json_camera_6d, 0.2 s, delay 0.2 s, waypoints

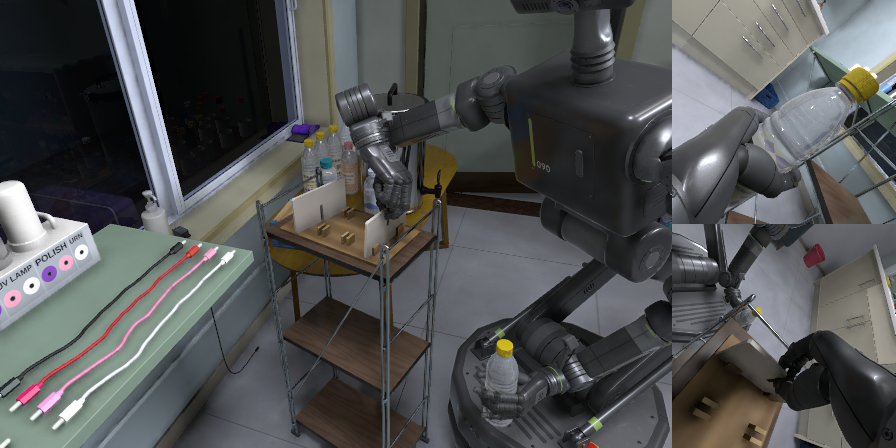R 101 -23 966, -16 92 35, 80 33 -50, 0, tips 17 43 122, 23 58 122, 4 58 120, -10 41 66, -22 39 59. L 317 349 1038, -94 -10 31, 32 -47 82, 27, tips 16 -21 124, 24 -75 128, 4 -51 115, -12 -51 117, -28 -91 108. Base. Camera 1278, -6 -86 -51
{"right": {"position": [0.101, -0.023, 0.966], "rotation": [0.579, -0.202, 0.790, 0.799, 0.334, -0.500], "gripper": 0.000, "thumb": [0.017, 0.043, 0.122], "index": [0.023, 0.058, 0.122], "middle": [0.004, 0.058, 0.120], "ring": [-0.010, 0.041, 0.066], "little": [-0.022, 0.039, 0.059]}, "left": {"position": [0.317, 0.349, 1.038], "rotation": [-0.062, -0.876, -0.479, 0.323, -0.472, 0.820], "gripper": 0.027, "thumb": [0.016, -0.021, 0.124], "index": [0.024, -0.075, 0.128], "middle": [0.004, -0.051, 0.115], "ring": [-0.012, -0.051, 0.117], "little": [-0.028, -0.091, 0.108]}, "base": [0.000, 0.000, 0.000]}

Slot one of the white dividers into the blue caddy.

{"right": {"position": [0.099, -0.052, 0.948], "rotation": [0.580, -0.201, 0.790, 0.798, 0.334, -0.501], "gripper": 0.000, "thumb": [0.018, 0.057, 0.116], "index": [0.021, 0.051, 0.119], "middle": [0.005, 0.053, 0.118], "ring": [-0.010, 0.041, 0.066], "little": [-0.022, 0.039, 0.059]}, "left": {"position": [0.317, 0.349, 1.038], "rotation": [-0.075, -0.873, -0.482, 0.324, -0.478, 0.816], "gripper": 0.011, "thumb": [0.017, -0.030, 0.124], "index": [0.024, -0.072, 0.128], "middle": [0.005, -0.049, 0.113], "ring": [-0.012, -0.048, 0.115], "little": [-0.027, -0.092, 0.108]}, "base": [0.000, 0.001, 0.001]}
